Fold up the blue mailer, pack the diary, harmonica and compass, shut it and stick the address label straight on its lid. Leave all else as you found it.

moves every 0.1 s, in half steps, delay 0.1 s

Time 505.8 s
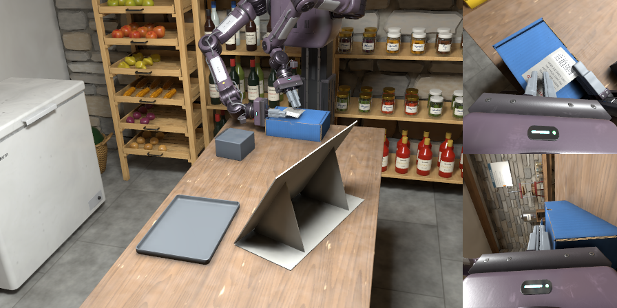C527 R544693713592500460500600500000e468642806 L557692729529576442411500455010e564582734

hold
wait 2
L504500499
hold
hold
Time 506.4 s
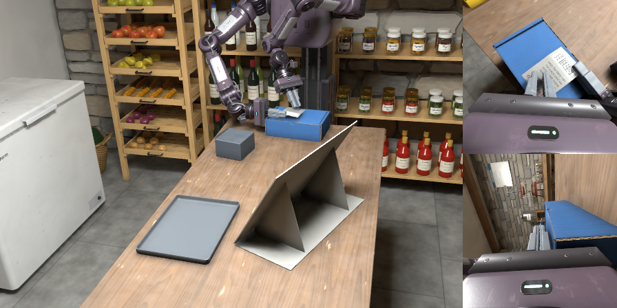C527 R544693713592500460500600500000e468642806 L557692729529576442410500455010e564582734

hold
L503508501e501510494
L503518501e501524490
L503520501
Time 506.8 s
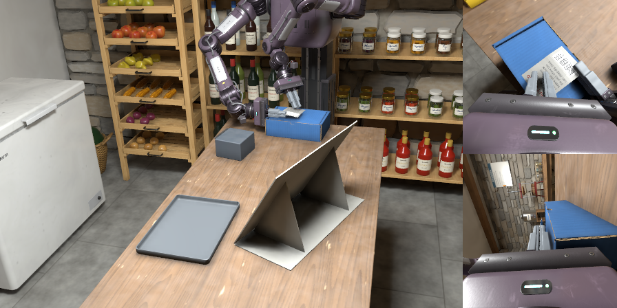C527 R544693714592500460500600500000e468642806 L557694729529576442410500455010e564583734

R503496501500500500513 L503518501
R501492502 L503512501
R503488501 L504508502
hold
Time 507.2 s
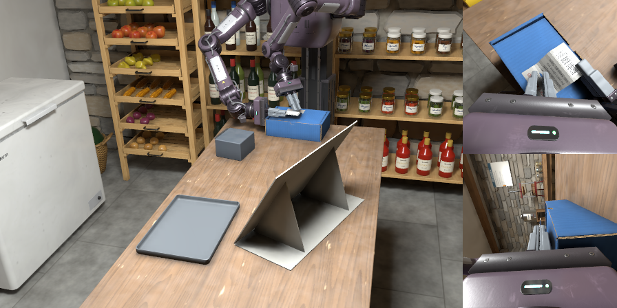C527 R544692714592500460500600500000e468642806 L557696729529576441410500455009e563586733

hold
hold
hold
hold
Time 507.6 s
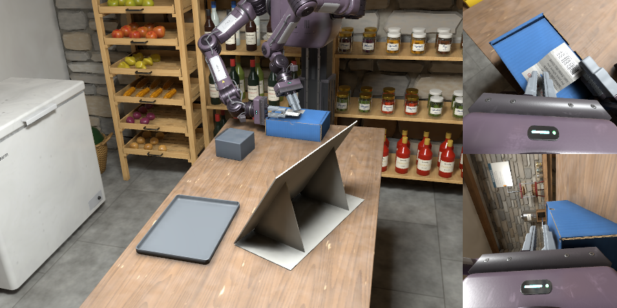C527 R544692714592500460500600500013e467641806 L557696729529576441410500455010e563586733

hold
hold
hold
hold
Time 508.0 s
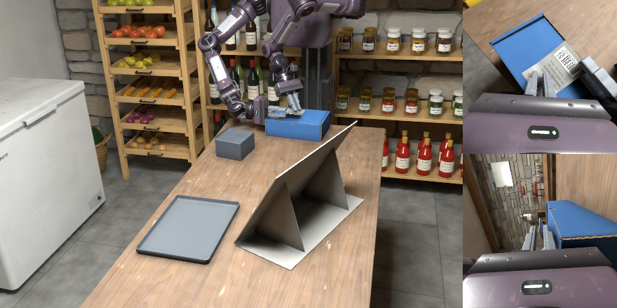C527 R544691714592500460500600500013e467642806 L557696729529576441410500455009e563586733

hold
R503500501
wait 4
R498498501
R479498509
R457496518
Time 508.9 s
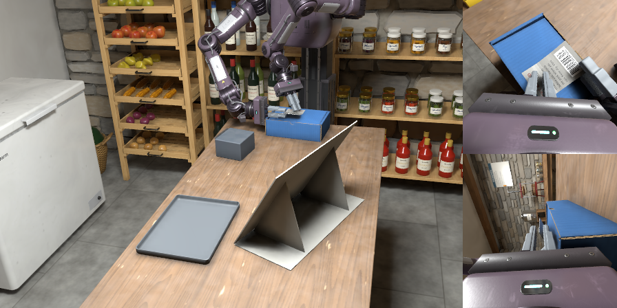C527 R543692714592500460500600500013e467642806 L557696729529576441410500455009e563586733

R448492522
R447486518
R449482517
R449478514 L503506501
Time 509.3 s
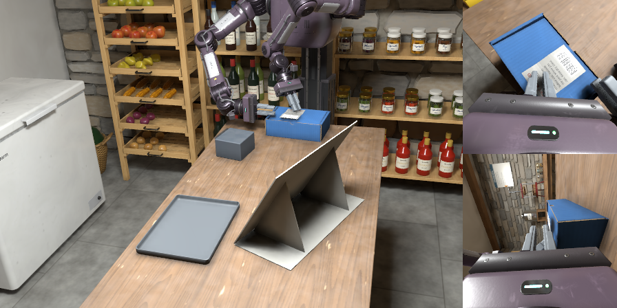C527 R531690718592500460500600500013e463638812 L557696729529576441410500456010e563586733

R449476514 L501494497
R453478512 L499484491e506476501
R471486507 L496482479e507474500
R493492504 L491490472e508484495
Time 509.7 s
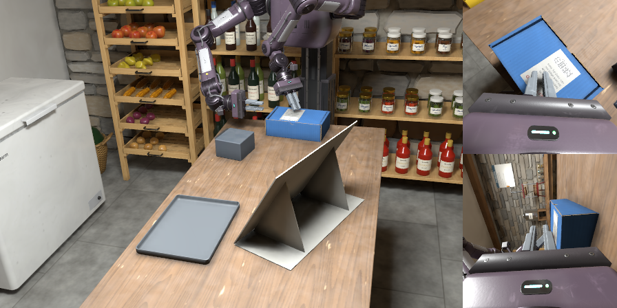C527 R520685721592500460500600500013e459634817 L557694727529576442410500456010e564584733

L489496469
L489500469
L495514482
L499526496
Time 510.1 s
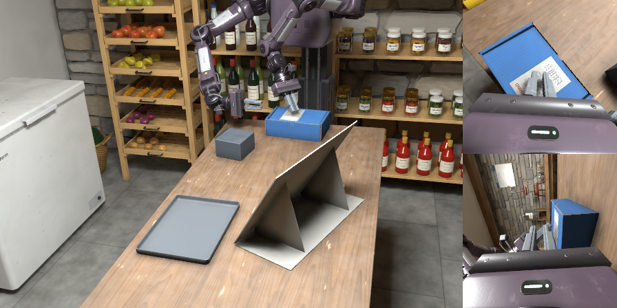C527 R520685721592500460500600500013e459633817 L554694720529576442411500455010e566582732

L502520503
L503504501
L501494497
L499482491
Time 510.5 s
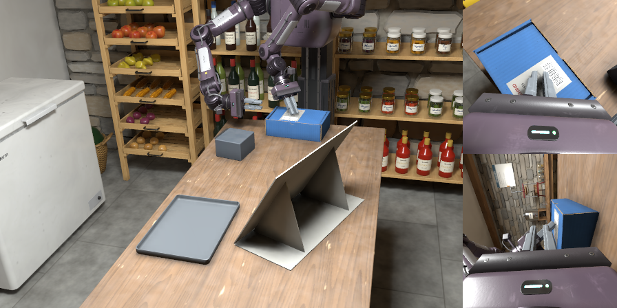C527 R520685721592500460500600500013e459633817 L554696720529576442410500456010e565584732

L494482480
L491490472
L489496469
L490500471
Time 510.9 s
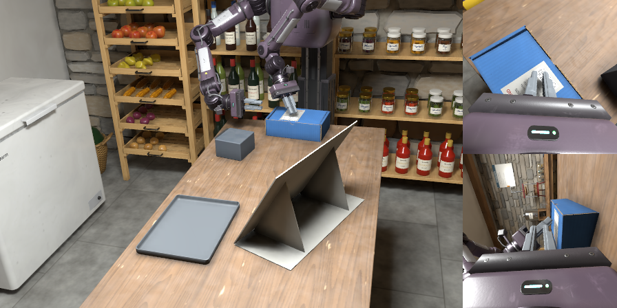C527 R520685721592500460500600500013e459633817 L552694715529576442410500455010e567582731

L495514482
L499526496
L503518501
hold
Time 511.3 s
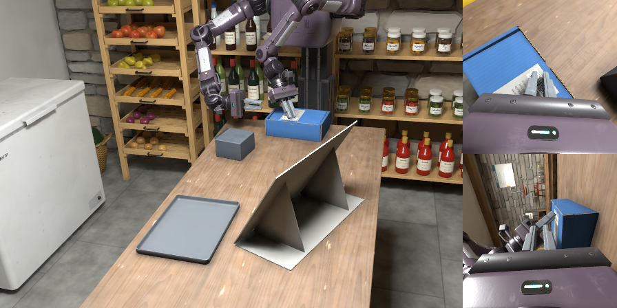C527 R520685721592500460500600500013e459633817 L550697712529576442411500455010e566584730

hold
hold
R491492504500500500532 L504466509
R479484509 L508428519501500502535e518442505
